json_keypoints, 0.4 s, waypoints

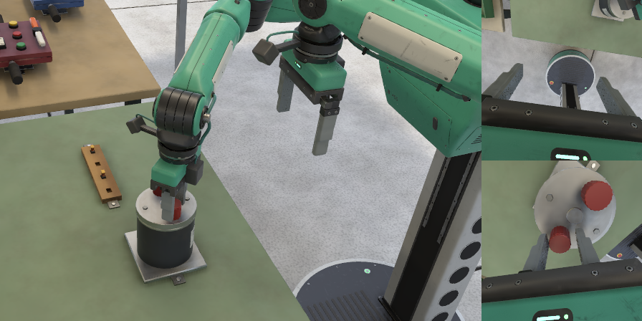R 711 66 153, 2 -1 -100, -69 -73 0, 41. L 560 205 400, 0 0 -100, 0 -100 0, 110. Camera 1003 870 914, -37 -71 -60, -91 39 10
{"right": {"points": [708.9, 67.6, 273.1, 731.5, 87.9, 153.1, 690.0, 43.8, 153.1]}, "left": {"points": [560.5, 205.3, 519.7, 560.4, 140.1, 399.8, 560.3, 270.1, 399.7]}}

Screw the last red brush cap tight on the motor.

{"right": {"points": [708.5, 67.3, 273.1, 728.3, 90.1, 153.1, 692.5, 41.3, 153.1]}, "left": {"points": [560.3, 205.2, 519.8, 560.2, 140.1, 399.9, 560.2, 270.1, 399.8]}}
